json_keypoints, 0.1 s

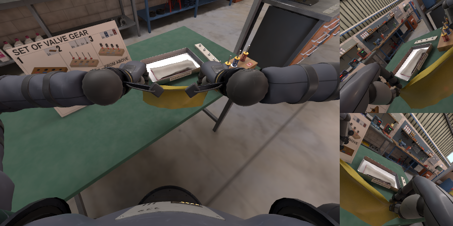R 478 -112 199, 35 5 -94, 92 15 35, 0, tips 16 39 125, 22 51 126, 3 49 126, -13 47 122, -28 49 109. L 478 90 199, 35 -6 -94, -93 15 -35, 1, tips 12 -49 122, 21 -57 126, 4 -73 124, -13 -60 121, -28 -62 109. Base. Head 0 55. Camera 117 -1 539, 58 0 -82, 0 -100 0
{"right": {"points": [436.4, -117.9, 311.2, 468.9, -113.1, 195.4, 487.3, -110.2, 202.4], "thumb": [15.7, 39.0, 125.5], "index": [22.3, 51.4, 126.0], "middle": [3.0, 48.7, 125.9], "ring": [-12.7, 46.9, 121.7], "little": [-28.0, 49.3, 109.1]}, "left": {"points": [436.9, 97.2, 311.6, 468.4, 92.1, 195.4, 488.3, 88.9, 203.0], "thumb": [12.0, -48.8, 122.1], "index": [20.8, -57.2, 126.2], "middle": [3.9, -73.4, 124.1], "ring": [-12.8, -60.3, 121.1], "little": [-27.5, -62.4, 109.4]}, "base": [0.0, 0.0, 0.000], "head": [0.002, 0.960]}

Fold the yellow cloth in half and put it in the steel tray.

{"right": {"points": [441.2, -116.9, 309.5, 473.0, -112.3, 193.5, 491.5, -109.4, 200.4], "thumb": [17.2, 60.2, 117.2], "index": [20.1, 39.3, 121.5], "middle": [4.2, 42.3, 122.9], "ring": [-12.7, 46.8, 121.7], "little": [-27.9, 49.3, 109.1]}, "left": {"points": [441.9, 98.2, 309.7, 473.6, 92.9, 193.6, 492.1, 90.0, 200.6], "thumb": [16.4, -59.4, 117.9], "index": [20.2, -45.0, 121.2], "middle": [3.8, -74.2, 124.1], "little": [-27.5, -62.8, 109.4]}, "base": [33.5, 0.7, 0.048], "head": [0.004, 0.959]}
